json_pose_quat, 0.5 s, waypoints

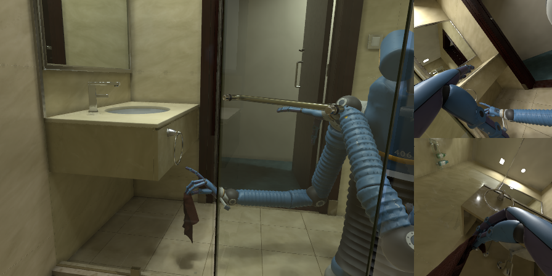R 639 -720 406, 91 -35 -24, 22 -8 97, 1, tips 13 31 144, 24 45 143, 6 48 144, -18 162 112. L 336 -322 760, -8 -55 -83, -14 83 -53, 116, tips 15 27 139, 27 -161 111, 4 -172 117, -18 -163 112. Camera 1355 408 976, -57 -79 -21, -81 58 2
{"right": {"position": [0.639, -0.720, 0.406], "rotation": [0.509, 0.648, 0.447, 0.348], "gripper": 0.001, "thumb": [0.013, 0.031, 0.144], "index": [0.024, 0.045, 0.143], "middle": [0.006, 0.048, 0.144], "ring": [-0.018, 0.162, 0.112]}, "left": {"position": [0.336, -0.322, 0.760], "rotation": [0.060, 0.055, -0.956, 0.283], "gripper": 0.116, "thumb": [0.015, 0.027, 0.139], "index": [0.027, -0.161, 0.111], "middle": [0.004, -0.172, 0.117], "ring": [-0.018, -0.163, 0.112]}}

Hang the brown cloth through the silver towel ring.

{"right": {"position": [0.638, -0.720, 0.406], "gripper": 0.000, "thumb": [0.016, 0.053, 0.142], "index": [0.020, 0.033, 0.137], "middle": [0.006, 0.039, 0.139]}, "left": {"position": [0.440, -0.416, 0.632], "rotation": [-0.003, 0.139, -0.949, 0.282], "ring": [-0.018, -0.162, 0.112]}}
